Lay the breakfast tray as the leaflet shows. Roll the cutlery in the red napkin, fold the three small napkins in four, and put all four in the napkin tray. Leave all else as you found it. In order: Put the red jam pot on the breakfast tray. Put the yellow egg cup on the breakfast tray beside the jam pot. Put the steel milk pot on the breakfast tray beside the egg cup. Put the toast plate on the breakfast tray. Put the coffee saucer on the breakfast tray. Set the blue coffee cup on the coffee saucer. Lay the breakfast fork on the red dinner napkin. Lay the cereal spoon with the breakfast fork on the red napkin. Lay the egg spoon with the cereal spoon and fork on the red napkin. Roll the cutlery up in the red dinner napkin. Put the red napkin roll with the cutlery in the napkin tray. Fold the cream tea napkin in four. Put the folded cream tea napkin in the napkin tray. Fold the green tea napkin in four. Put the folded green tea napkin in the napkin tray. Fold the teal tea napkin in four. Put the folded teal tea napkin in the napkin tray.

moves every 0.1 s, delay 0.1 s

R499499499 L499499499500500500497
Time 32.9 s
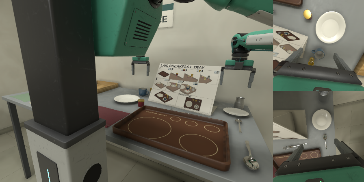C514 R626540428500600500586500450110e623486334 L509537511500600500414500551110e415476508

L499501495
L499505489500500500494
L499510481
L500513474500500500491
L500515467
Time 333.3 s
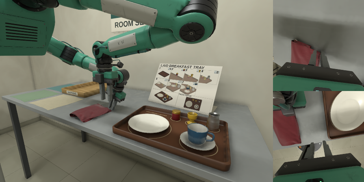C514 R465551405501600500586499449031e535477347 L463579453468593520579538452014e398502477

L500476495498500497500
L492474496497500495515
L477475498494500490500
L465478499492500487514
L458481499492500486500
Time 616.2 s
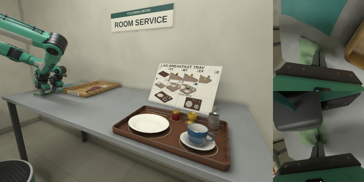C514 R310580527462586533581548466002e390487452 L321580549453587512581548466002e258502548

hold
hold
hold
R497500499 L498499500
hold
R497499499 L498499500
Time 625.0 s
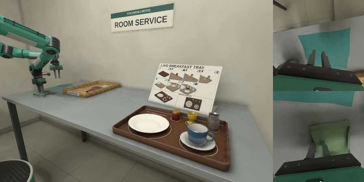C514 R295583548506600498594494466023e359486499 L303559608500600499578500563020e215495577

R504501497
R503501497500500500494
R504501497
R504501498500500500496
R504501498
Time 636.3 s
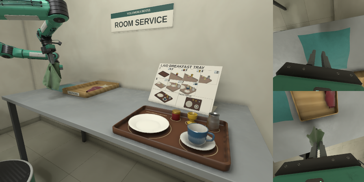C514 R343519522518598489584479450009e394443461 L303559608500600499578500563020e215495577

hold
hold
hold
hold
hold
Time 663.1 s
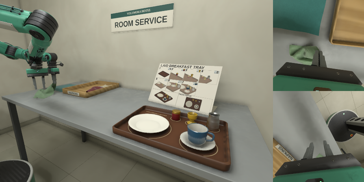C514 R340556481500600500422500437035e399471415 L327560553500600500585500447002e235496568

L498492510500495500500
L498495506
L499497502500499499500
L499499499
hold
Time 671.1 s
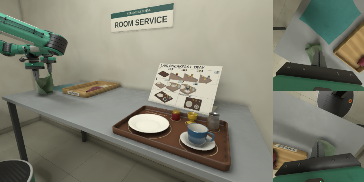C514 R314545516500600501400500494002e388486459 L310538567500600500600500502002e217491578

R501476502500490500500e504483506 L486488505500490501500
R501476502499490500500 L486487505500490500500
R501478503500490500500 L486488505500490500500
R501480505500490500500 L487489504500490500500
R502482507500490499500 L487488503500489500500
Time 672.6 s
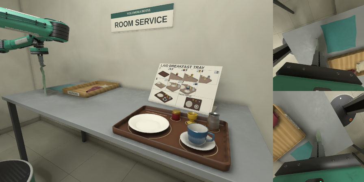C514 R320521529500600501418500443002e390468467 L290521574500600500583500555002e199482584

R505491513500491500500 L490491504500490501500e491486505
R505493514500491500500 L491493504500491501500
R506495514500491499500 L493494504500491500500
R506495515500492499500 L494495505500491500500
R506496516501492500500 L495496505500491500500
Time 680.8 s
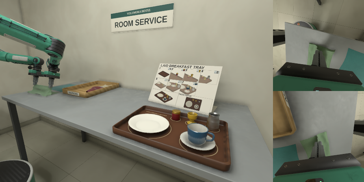C514 R320570543486595473456470416002e374491480 L271570570486595473545530584002e187501575

R504508509495500502500 L503508506496499502500
R504508509495500502500 L503507506496499502500
R504507509496499502500 L503507507496499502500
R504506508497499502500 L503507507496499502500
R504506506497499502500 L503506506497500502500
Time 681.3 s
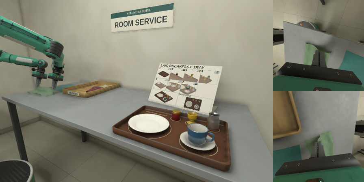C514 R322574548482592466458461418002e368493485 L273574574483592465542539582002e193503574

R503506506498499501500 L503505505498500502500
R503505506498499501500 L503505505498499501500
R503505507498499501500 L502506506498499501500
R503505507498499501500 L502506506498499501500
R503505507498500500500 L503505506498500501500
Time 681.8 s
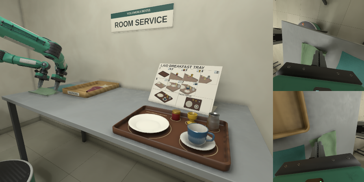C514 R324578552481590461460457419002e363494490 L275578577481590461540543581002e198504574

R504505506498500500500 L503505506498500501500
R504505506498499501500 L503505505498499501500
R503505506498499501500 L502505504498499501500
L501502503
R500500500
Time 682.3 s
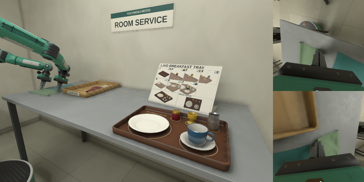C514 R326580556480588458461453420002e357496494 L276580580480588458539547580002e203504573

hold
hold
hold
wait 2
R500498499
hold
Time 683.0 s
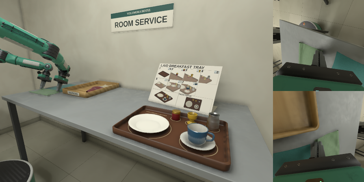C514 R326580556480589458461454420002e357495494 L276580581480589458539546580002e203504573

hold
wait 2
R500499498500500500513 L500499499500500501513
hold
L500499499500500500500
hold
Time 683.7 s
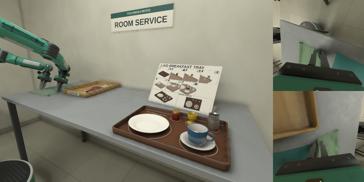C514 R326580556480589458461454420015e357495494 L276580581479588458538547580015e203504573

R500499499
hold
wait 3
R501495501 L500494501
R502490503 L501490503
R502487504 L502488505
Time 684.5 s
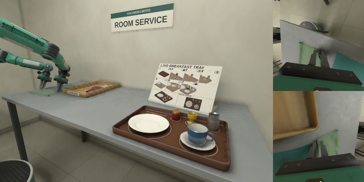C514 R326579556480589458461454420015e357494495 L276579581480588458538547580015e203504574

R501488502 L502488504
R501488501502500500500 L501488503502501499500
R500488500504499499503 L500489502504501498503
R499487498506499498500 L500489501505501497500
R498488497506499497500 L501488500506502497500
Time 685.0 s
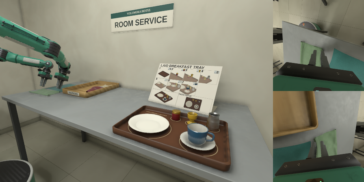C514 R327573558481590461462457418018e362491493 L277574583481590461540543581018e201501575

R499488496506498497500 L501488500507502497500
R498488496507498497503 L501489500506502497503
R498488496507499497500 L500489500506502497500
R498488497506499497500 L501489499506502497500
R498490497505499498500 L501491500506501497500
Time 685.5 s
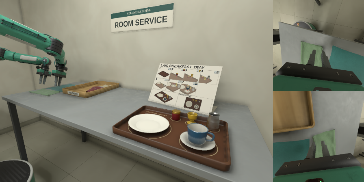C514 R326567556488595472461469413021e369487488 L278568584485595472545531583021e196498577

R498492497504499499500 L501493500504501498500
R499495498
R500497499501500499500 L500498499
R500499499
R499499499500500500500
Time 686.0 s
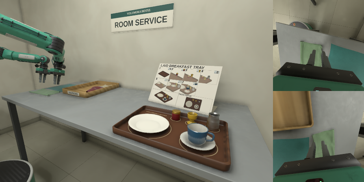C514 R326565556490597477462475411021e371486487 L278566584487596477547526584021e195497578

R499499498500499501503 L499498499501501500500
R498499497501497500500 L499498499501503499500
R496499495502495500500 L500498499501506498503
R493498492503492500500 L500498500501511498500
R491498490503489500500 L501497500502514497500
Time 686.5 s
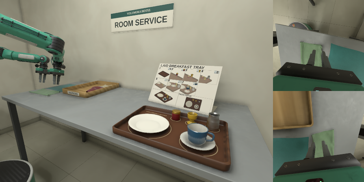C514 R324565555491597478466476409024e371486486 L278566584487597479553525581024e194497578

R489498489504486500500 L501497500503516496500
R487498487504485500503 L501497500503518496503
R486497486505484500500 L501497500502519496500
R486497487505484501500 L501497500502519496500
R487498487505484501500 L501497500503519496500
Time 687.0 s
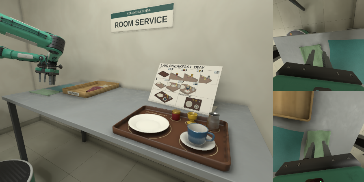C514 R318564549496599484492484402027e374485484 L278565585489598487577517561027e193495579

R486498486504484500503 L501497500503518496503
R486498486504484500500 L501496500502518495500
R486497487505483500500 L501496500502518495500
R486498487505484501500 L501497500503518496500
R486497488505485501503 L501497499503518496503
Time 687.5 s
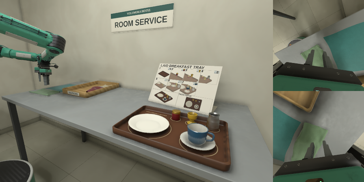C514 R311563542499600492522492403030e375484482 L279563585493600494594508533030e191493580

R488498489504486500500 L502497499502517496500
R490498490503487500500 L501497499502516497500
R491498491503489500500 L501497500502513497500
R492498493503492500500 L501497500502511497500
R494499494502494500500 L501498499501508498500
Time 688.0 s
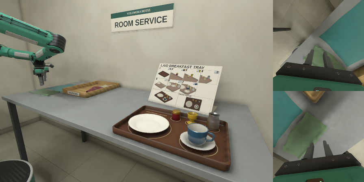C514 R305562538500600499543499410033e376484482 L280562586499600499600501505033e189491581

R495499495501495500500 L500499499501506499500
R492499500501495500500 L500499499500505499500
R486499504502493499500 L500499498500505500500
R479500508502490498500 L500499498499507500500e504497502
R473500511502487498503 L500500498499509500503
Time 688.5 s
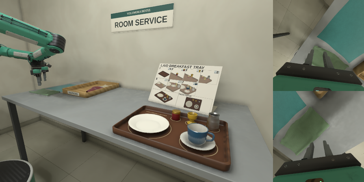C514 R300562538501600502554501416033e372484486 L280562585500600500600500494033e188490581

R469500513503485497500 L500500498499511500500
R465500514504484496500 L500501496498512501500
R463501514504483497500 L500500496498513501500
R463501515504483497500 L500500496499512500500
R467500513504484497500 L500500497499511500500
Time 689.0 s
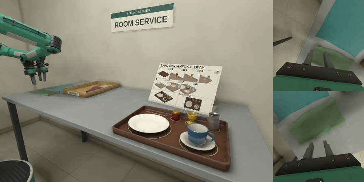C514 R283563546505600508575502434036e358484500 L280563584499600497596500473036e189489582

R470500512503486497500 L500500497499510500500
R476500510503488498500 L500499498499508500500
R479500508503490498500 L501499498499507500500
R485499506502493499500 L501499498500505500500
R489499503501495499500 L500500498500503500500
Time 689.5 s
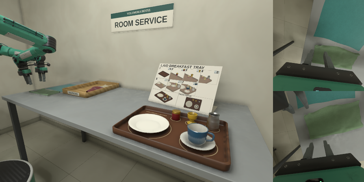C514 R269563552507599515588500453036e346483508 L280563584498600495591500458036e190489582

R495499501 L500499498500502500500
hold
hold
hold
hold
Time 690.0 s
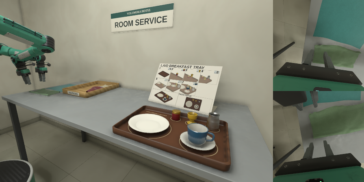C514 R267563553508599515590500456036e345483508 L280563584498600495590500456036e190489582

R500499499
L501499498
hold
hold
hold
R500506501 L498506497
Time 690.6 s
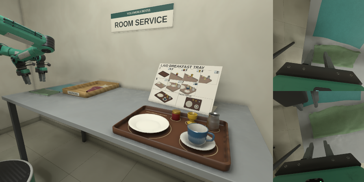C514 R267563553508599515590500456036e345483508 L280563583498600495590500456036e190489582

R499513504499499499500 L497514495499500499500
R498518505 L496519494499500498500
R498519506499500499500 L495520494499499498500
R499520506499500499500 L495520494499499498500
R499518506499500499500 L496519494499500498500
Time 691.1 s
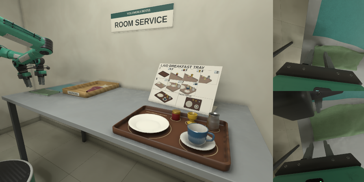C514 R266573557509599513590497456036e340488509 L278574581501600493590496457036e188493580

R499516504499500499500 L498517495
R500513503 L498514496500500498500
R501510501 L499510496
R500508500 L499507498
R500506499 L501506498
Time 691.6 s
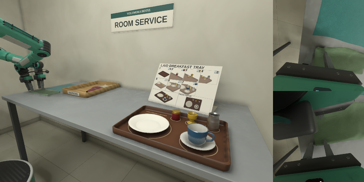C514 R265579558510599512590496456036e336491509 L277580580503600493590494456036e187497578

R500506499 L500507498
R500506499 L500507498
R500506499 L500506499
R500504499
hold
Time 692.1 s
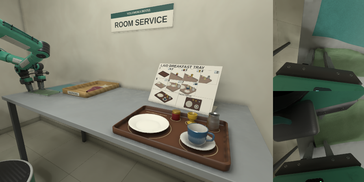C514 R265582558510599513590496456036e335493509 L277583580503600493590494456036e187498577

hold
R502501498500500500494 L501503499499500500495
R503501498500500500488 L503503498499500500489
R504501497 L505503497
R504501497500500500492 L507503496500501499490
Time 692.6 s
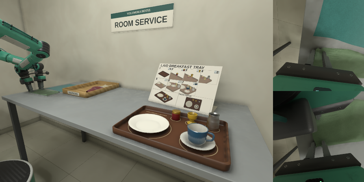C514 R266582558510599513590496456024e336492508 L277583580502600493590496457026e188498577

R505501497 L508503495500501498490
R504502498500500500495 L505503496500500499495
R504502498 L504503496
R504502497500500500497 L503503497499500500496
R504502497 L503503497
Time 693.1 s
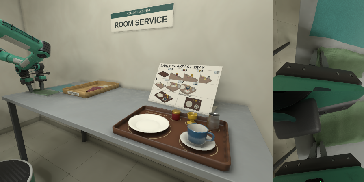C514 R268582557510599513590496456006e337492508 L280583579503600493590494456008e190499577

R504502497500500500495 L503503497
R504502497 L503503497
R504502497 L503503497
hold
L501503498
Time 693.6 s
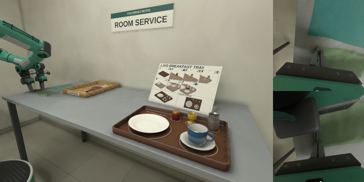C514 R268582557510599513590497456002e338492508 L281583578503600493590494456008e191499577

R502502498
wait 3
R502498498 L501499498
R502495497 L501496498
R502492498 L502492498
R502490497 L502489498
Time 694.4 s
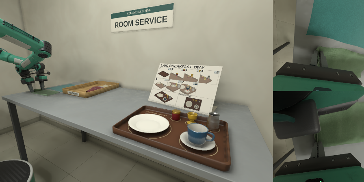C514 R269581557510599513590496456002e340491508 L281582578503600492590494456008e191499577

R502489497 L502489498e502493504
R502490498 L502490498500500500495
R502491499 L502490499
R502492499 L502492498
R501494498 L501494498
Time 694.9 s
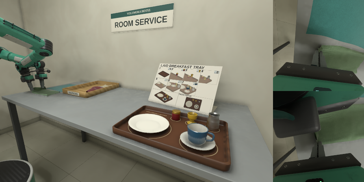C514 R270577556510599513590496456002e342488508 L282577578503600493590494456003e191496579

hold
L500499499
hold
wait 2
R504494497500500501500 L504493497501500501500
R509488495501500502500 L508488495502500502500
